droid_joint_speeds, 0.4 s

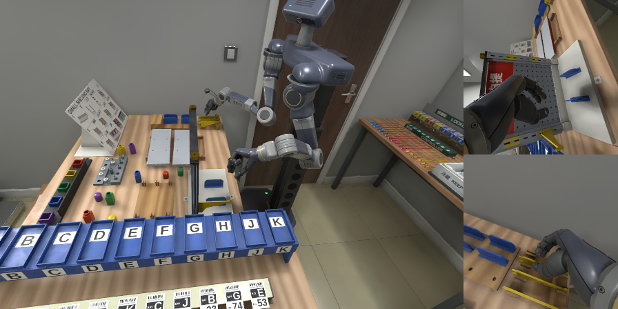R joints -74 39 109 108 -51 -51 58, 434 -338 889, 40 2 -91, 5 -100 0, 17, tips 15 31 125, 24 63 125, 6 62 125, -10 40 66, -21 39 59. L joints -45 -27 98 121 74 -87 -98, 337 388 1007, 54 29 -79, -50 86 -3, 18, tips 15 -30 124, 24 -63 126, 6 -63 125, -9 -40 65, -21 -39 60. Torso joints 655. Base. Camera 475 1042 1610, -14 -78 -61, -99 10 10

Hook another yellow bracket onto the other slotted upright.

[-0.03, -0.08, 0.14, -0.19, 0.08, 0.19, 0.07, 0.83, 0.000, 0.000, 0.000, 0.000, 0.000, 0.000, 0.000, 0.000, 0.000, 0.000, 0.000, 0.000, 0.000, 0.000, 0.000, 0.00, 0.00, 0.00, 0.00, 0.00, 0.00, 0.00, 0.82, 0.000, 0.000, 0.000, 0.000, 0.000, 0.000, 0.000, 0.000, 0.000, 0.000, 0.000, 0.000, 0.000, 0.000, 0.000, 0.000, 0.000, 0.000, 0.000]
